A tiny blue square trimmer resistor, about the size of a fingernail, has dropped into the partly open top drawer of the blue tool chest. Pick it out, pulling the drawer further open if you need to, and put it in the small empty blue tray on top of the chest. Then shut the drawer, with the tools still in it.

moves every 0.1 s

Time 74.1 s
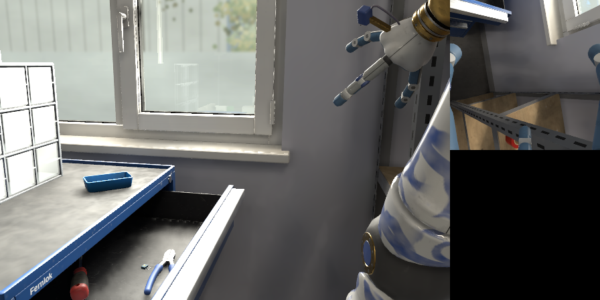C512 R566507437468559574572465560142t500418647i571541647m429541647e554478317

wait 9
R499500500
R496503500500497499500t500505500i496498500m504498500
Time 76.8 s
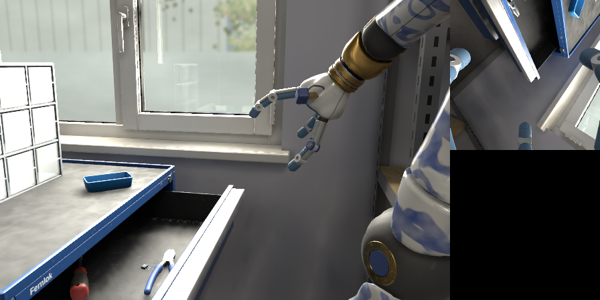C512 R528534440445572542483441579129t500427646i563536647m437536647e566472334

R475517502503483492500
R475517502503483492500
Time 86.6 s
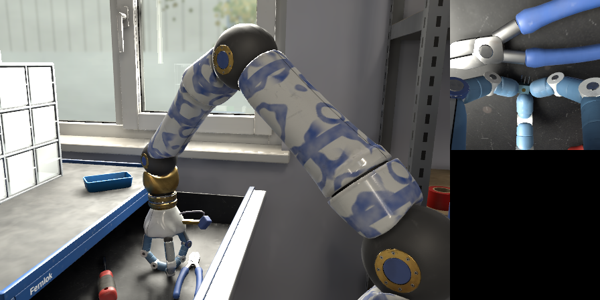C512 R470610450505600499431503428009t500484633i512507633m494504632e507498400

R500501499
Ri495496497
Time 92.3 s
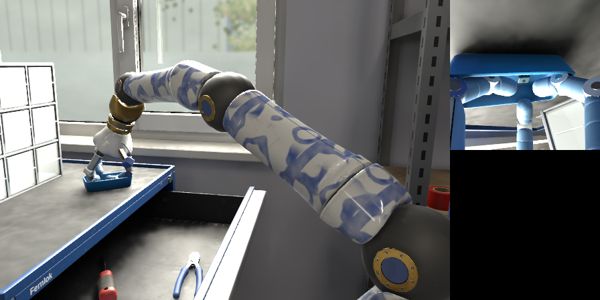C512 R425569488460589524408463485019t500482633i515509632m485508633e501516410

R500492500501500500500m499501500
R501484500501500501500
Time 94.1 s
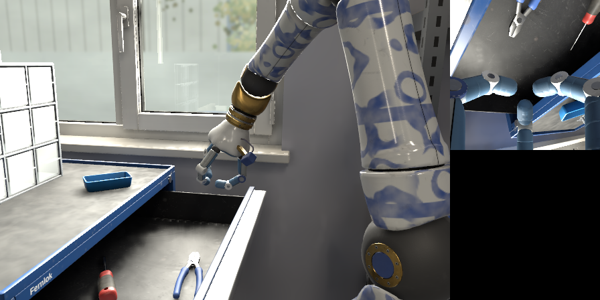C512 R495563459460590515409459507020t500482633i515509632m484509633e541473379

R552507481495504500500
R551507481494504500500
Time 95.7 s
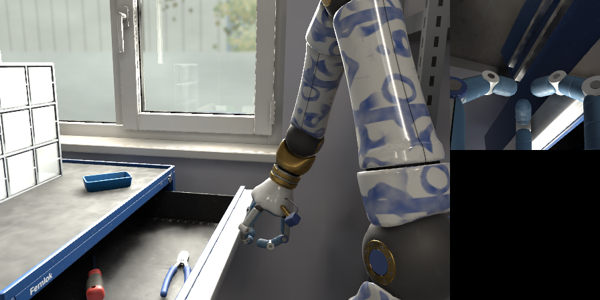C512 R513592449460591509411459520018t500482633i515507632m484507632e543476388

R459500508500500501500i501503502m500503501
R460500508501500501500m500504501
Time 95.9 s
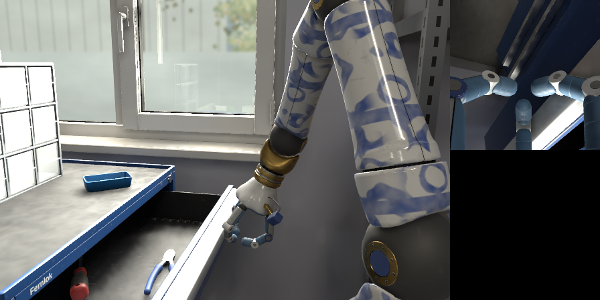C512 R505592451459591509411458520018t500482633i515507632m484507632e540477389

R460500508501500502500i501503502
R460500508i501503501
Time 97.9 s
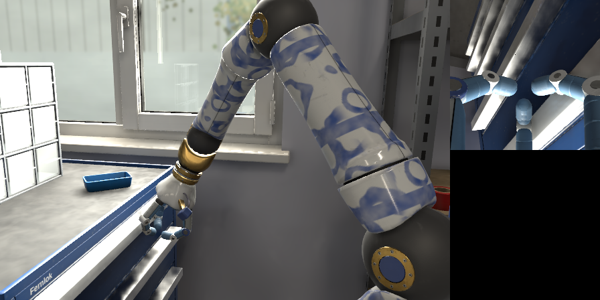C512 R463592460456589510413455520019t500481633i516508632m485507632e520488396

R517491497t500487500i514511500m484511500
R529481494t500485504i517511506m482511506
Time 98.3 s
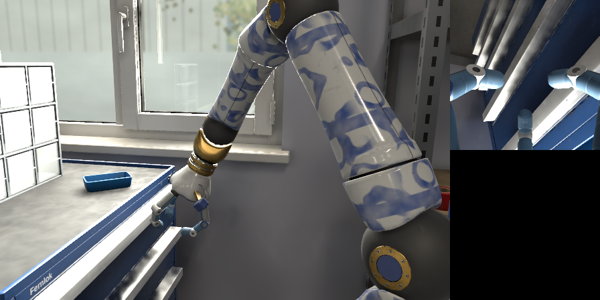C512 R473585458456589511413454520059t500464638i533520639m466520639e527482391

R526453495
R521451495
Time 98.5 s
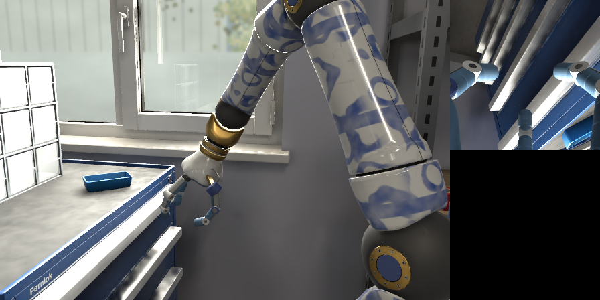C512 R478576457456589511413454520069t500459645i537522645m462522645e531478386

R517455497m501499500
R512466498
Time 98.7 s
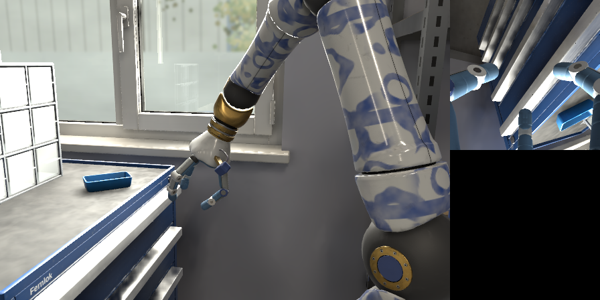C512 R482566456456589511413454520069t500459645i537522646m462522646e535475381

R508477499t500498500
R504488500
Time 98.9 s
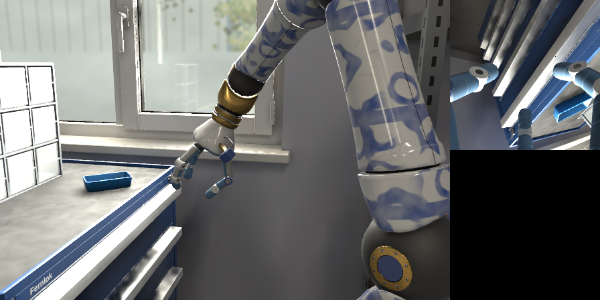C512 R484561455456589510413455520069t500458645i537522646m463522645e537474379

hold
hold
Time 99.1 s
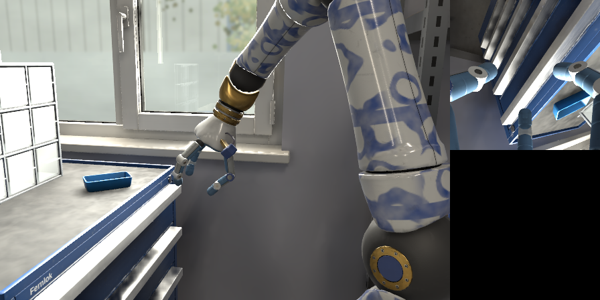C512 R484560456456589510413455520070t500457645i537522646m463522645e537474378

hold
hold
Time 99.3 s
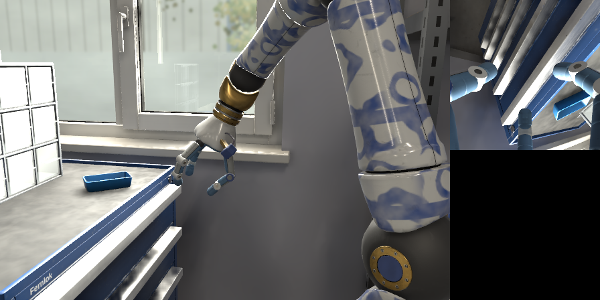C512 R484560456456589510413455520070t500457645i537522646m463522645e537474379

hold
hold
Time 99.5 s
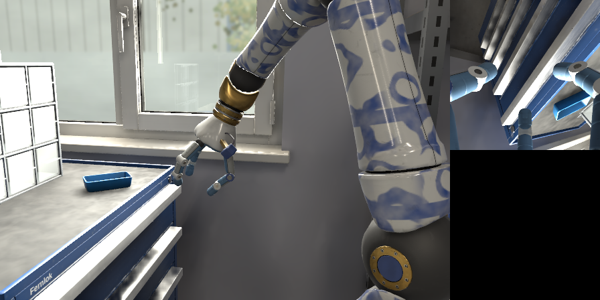C512 R484560456456589510413455520070t500457645i537522646m463522645e537474379

hold
hold
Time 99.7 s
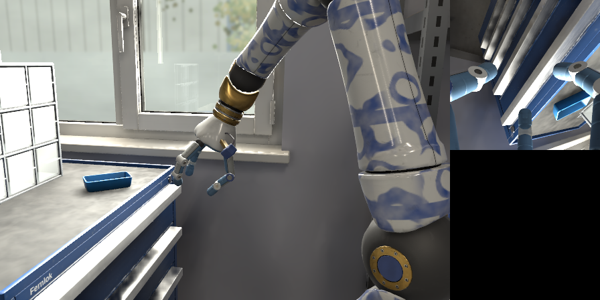C512 R484560456456589510413455520070t500457645i537522646m463522645e537474379

done
